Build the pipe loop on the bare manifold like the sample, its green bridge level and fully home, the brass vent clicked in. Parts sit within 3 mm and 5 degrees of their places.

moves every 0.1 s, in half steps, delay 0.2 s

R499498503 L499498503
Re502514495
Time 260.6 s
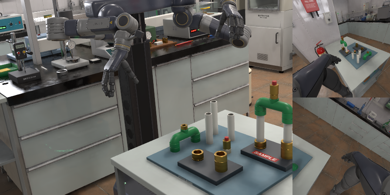C519 R469599579522597497421516440096t515488623i521606624m504606625r487607622l472604602e406546625 L575572642464590477462508592096t515512623i521394624m504394625r487393622l472396602e610590718

Re500534491
Re505542488
Re506534490
hold
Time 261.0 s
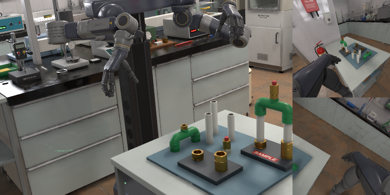C519 R469599579522597497421516440096t515488623i521606624m504606625r487607622l472604602e406552624 L575572642464590477462508592096t515512623i521394624m504394625r487393622l472396602e610590718

hold
hold
B500499501
B503493504
B507483509
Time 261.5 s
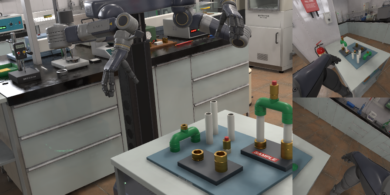C519 R469599579522597497421516440096t515488623i521606624m504606625r487607622l472604602e406554623 L575572642464590477462508592096t515512623i521394624m504394625r487393622l472396602e610590718

B512472514
B516462519
B519454524
B521448528
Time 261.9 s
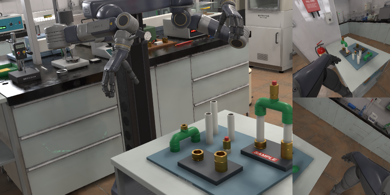C519 R469598571522598497423515438096t515488623i521606624m504606625r487607622l472604602e404554610 L573572637464590476459509591096t515512623i521394624m504394625r487393622l472396602e603590713

B524443530
B525441531
B525441531
B525442531
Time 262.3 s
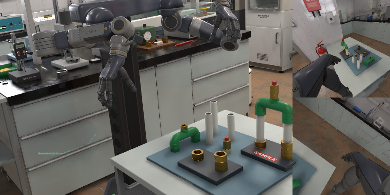C519 R469598548522597499429516431096t515488623i521606624m504606625r487607622l472604602e401554580 L566572623467590473452508587096t515512623i521394624m504394625r487393622l472396602e590590701

L500500504 B524445529
B521451526
B517458522
B514466518
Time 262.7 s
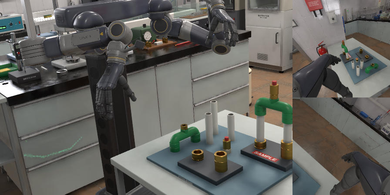C519 R471599523522597502436516425096t515488623i521606624m504606625r487607622l472604602e400554551 L561572606469590470444508582096t515512623i521394624m504394625r487393622l472396602e578590688

B510475513
B505486508
hold
hold
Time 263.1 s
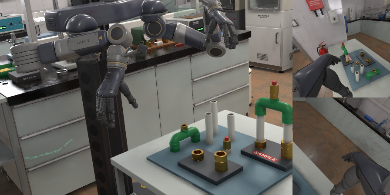C519 R473599510522597503440516422096t515488623i521606624m504606625r487607622l472604602e401553537 L559572598471590469440508579096t515512623i521394624m504394625r487393622l472396602e572590681

hold
hold
hold
hold
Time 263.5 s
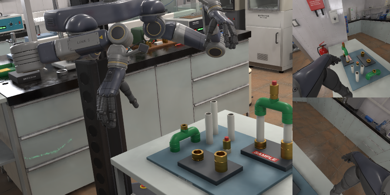C519 R473598511522597502440516422096t515488623i521606624m504606625r487607622l472604602e401554537 L560572599471590468439508579096t515512623i521394624m504394625r487393622l472396602e572590682

hold
hold
hold
Ri499500500m500496500
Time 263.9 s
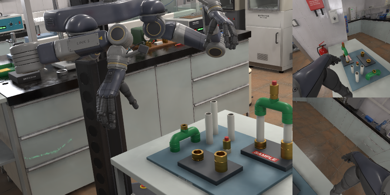C519 R473599510522597503440516422096t515488623i521606624m504606625r487607622l472604602e401554537 L559572598471590468440508579096t515512623i521394624m504394625r487393622l472396602e572590681

Ri497500500m500476497r500484501l500495502
Ri496500500m501449480r500456492l502471507
Ri495500500m502445456r502438465l506442491
Rm502465456r503451448l507441464
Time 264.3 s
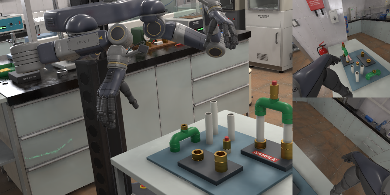C519 R473599510522597503440516422095t515488623i519606624m504591624r487597623l472601604e401554537 L559572598471590468440508579096t515512623i521394624m504394625r487393622l472396602e572590681

Rm501487472r503477457l505466455
Rr501496479l501493467
Rm500499495l500501486
Rr500501496l501500495
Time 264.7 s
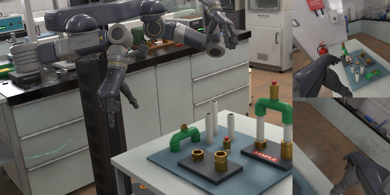C519 R473599510522597503440516422072t515488623i515605624m506544578r490539572l479538569e401554537 L559572598471590468440508579096t515512623i521394624m504394625r487393622l472396602e572590681

Rt500502500i500496501l500499497
R504498507499498498500t500510502i500485502
R512498514499496498500t500513501i500483501r500500499l500500499e503490498
R525500525497490495500t500515501i500486501e512470500
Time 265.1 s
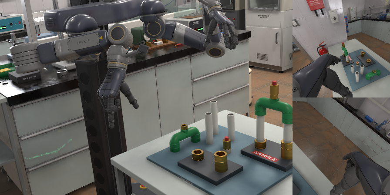C519 R473599510522597503440516422069t515489623i515603624m506544574r490540567l479539560e401554537 L559572598471590468440508579096t515512623i521394624m504394625r487393622l472396602e572590681

R539498537495486491500t500511500i500489500e519478496
R555498552494480490500t500511500i500488500e528496489
R565498562493476488500t500512500i500489500e537506484
R570500566492474486500t500511500i500495500e543508483
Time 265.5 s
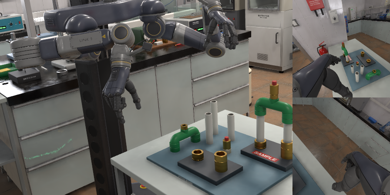C519 R480598516527596502448516416043t515506625i515584626m506544574r490540566l479539559e404550536 L559572598471590468440508579096t515512623i521394624m504394625r487393622l472396602e572590681

R572500567492474486500t500506500i500492499r500500499e551510480
R572498567492474486500t500498500i500499500e558510481
R571500565492474486500t500501500i500496500e557504484
R571504565492474486500t501520496i502482496m500500498r500500498l500500498e560508484
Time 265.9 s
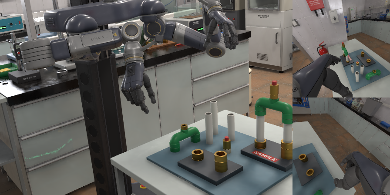C519 R496599530535594502466515407027t515517625i515574625m506544574r490540566l479539559e415552532 L559572598471590468440508579096t515512623i521394624m504394625r487393622l472396602e572590681

R571508565492474486500t500504500i500501500m500499500r499500500l500500501e567510488
R570516564492474486500r500500501l500500501e569512491
R568524563492474486500m500500501e567534492
R567532561495476487500e566542495
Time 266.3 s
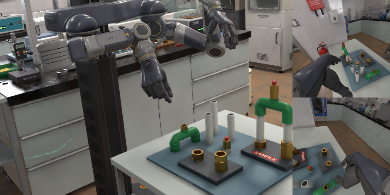C519 R513600544544590505487511402015t516525624i516567624m506543574r490540565l479539559e429553529 L559572598471590468440508579096t515512623i521394624m504394625r487393622l472396602e573590681

R566540559495476487500e567538501
R563544559492478486500e566532504
R560544558493478488500e565532509 Le500502500
R556540551494478490500e555532512
